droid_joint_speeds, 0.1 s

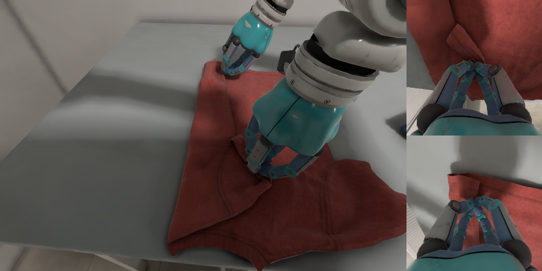R joints 73 28 -84 60 -77 47 -2, 575 -58 28, 12 45 -88, -76 -54 -38, 0, tips 0 -6 124, 9 0 124, 0 4 122, -5 0 124. L joints 82 -2 -87 83 -102 87 50, 301 -81 35, 2 16 -99, 62 -78 -11, 1, tips 0 8 124, 8 0 125, 0 -6 125, -9 0 124. Torso joints 463. Base. Head 0 48. Camera 156 0 254, 67 0 -74, 0 -100 0

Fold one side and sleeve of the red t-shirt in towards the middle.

[0.00, 0.00, 0.00, 0.00, 0.00, 0.00, 0.00, 1.00, 0.000, 0.000, 0.000, 0.000, 0.000, 0.000, 0.000, 0.000, 0.000, 0.000, 0.000, 0.000, -0.02, -0.04, 0.00, -0.05, -0.03, -0.05, -0.02, 1.00, 0.000, 0.000, 0.000, 0.000, 0.000, 0.000, 0.000, 0.000, 0.000, 0.000, 0.000, 0.000, 0.000, 0.000, 0.000, 0.00, 0.00, 0.00]
